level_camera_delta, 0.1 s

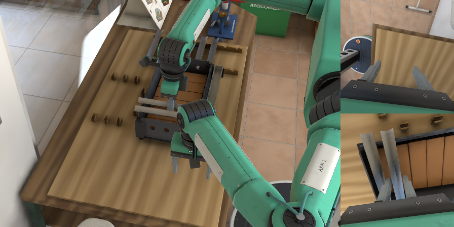R 23 997 1042, 0 100 1, 21 -1 98, 29. L 78 979 767, 1 100 0, -98 1 21, 80. Base. Camera 1121, 1 71 71, 100 -2 0

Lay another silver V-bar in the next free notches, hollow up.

R501494501500500500500 L500500500500500500500 B500500500
